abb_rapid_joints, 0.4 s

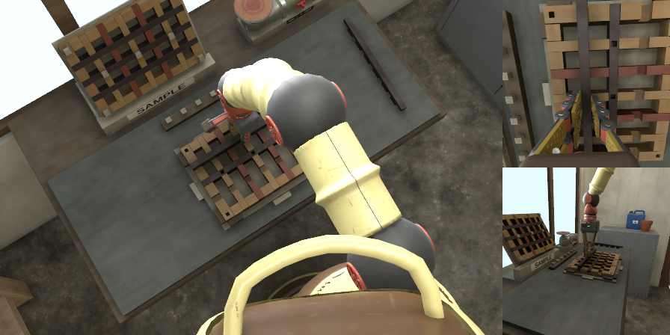R joints -21 32 40 81 0 26 86, 565 201 79, 0 0 -100, -91 -41 0, 15. Torso joints 410. Camera 73 235 1479, 28 -3 -96, -15 -99 -1
MoveAbsJ [-20.5,31.5,40.4,81.4,-0.2,26.4,86.4], vmax, fine, tool0;
g_MoveTo 15.3;
Set_torso [409.7];

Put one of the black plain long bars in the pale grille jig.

MoveAbsJ [-20.4,32.5,40.7,80.8,0.0,25.6,86.0], vmax, fine, tool0;
g_MoveTo 0.3;
